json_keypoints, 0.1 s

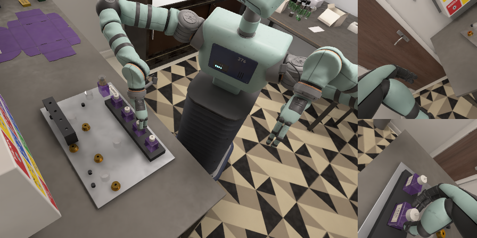R 473 -192 91, -2 -18 -98, 64 75 -15, 28, tips 13 19 105, 20 59 105, 5 60 105. L 413 227 311, 0 0 -100, -100 0 0, 81, tips 13 10 103, 18 -89 104, 3 -90 105. Base. Camera 905 119 784, -60 -22 -77, -49 86 14
{"right": {"points": [475.5, -170.2, 208.8, 457.8, -210.3, 94.6, 488.4, -174.1, 87.2], "thumb": [12.7, 18.9, 104.6], "index": [20.1, 59.2, 105.4], "middle": [5.3, 59.7, 105.3]}, "left": {"points": [413.0, 227.5, 430.8, 362.9, 227.1, 310.7, 463.5, 227.1, 310.9], "thumb": [12.7, 10.3, 103.3], "index": [17.8, -89.1, 104.2], "middle": [3.4, -89.6, 105.2]}, "base": [0.0, 0.0, 0.000]}

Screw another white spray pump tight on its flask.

{"right": {"points": [466.3, -172.2, 208.7, 468.5, -215.1, 94.2, 479.1, -169.4, 87.1], "thumb": [12.5, 19.4, 104.3], "index": [20.1, 59.6, 105.4], "middle": [5.3, 60.1, 105.2]}, "base": [0.1, 0.1, 0.000]}
